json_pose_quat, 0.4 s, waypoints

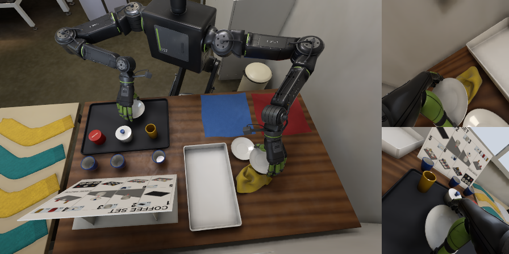R 381 -89 56, 2 1 -100, 96 26 2, 96, tips 16 -16 121, 21 108 122, 4 102 125, -13 102 122, -28 101 104. L 386 558 94, 2 2 -100, -76 -65 -2, 96, tips 16 19 119, 21 -106 123, 4 -100 125, -12 -98 122, -27 -104 102. Base. Camera 690 359 802, -41 -18 -90, -42 91 1
{"right": {"position": [0.381, -0.089, 0.056], "rotation": [0.007, 0.607, 0.794, 0.010], "gripper": 0.096, "thumb": [0.016, -0.016, 0.121], "index": [0.021, 0.108, 0.122], "middle": [0.004, 0.102, 0.125], "ring": [-0.013, 0.102, 0.122], "little": [-0.028, 0.101, 0.104]}, "left": {"position": [0.386, 0.558, 0.094], "rotation": [0.011, -0.909, 0.416, -0.004], "gripper": 0.096, "thumb": [0.016, 0.019, 0.119], "index": [0.021, -0.106, 0.123], "middle": [0.004, -0.100, 0.125], "ring": [-0.012, -0.098, 0.122], "little": [-0.027, -0.104, 0.102]}, "base": [0.000, 0.000, 0.000]}

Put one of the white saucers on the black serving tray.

{"right": {"position": [0.410, -0.153, 0.056], "rotation": [0.010, 0.664, 0.747, 0.011], "gripper": 0.092, "thumb": [0.013, -0.007, 0.123], "index": [0.021, 0.104, 0.123], "middle": [0.005, 0.090, 0.126], "ring": [-0.011, 0.097, 0.123]}, "left": {"position": [0.383, 0.491, 0.094], "rotation": [0.010, -0.876, 0.482, -0.004], "gripper": 0.093, "thumb": [0.013, 0.010, 0.121], "index": [0.021, -0.099, 0.125], "middle": [0.004, -0.092, 0.126], "ring": [-0.012, -0.096, 0.122], "little": [-0.028, -0.103, 0.102]}}
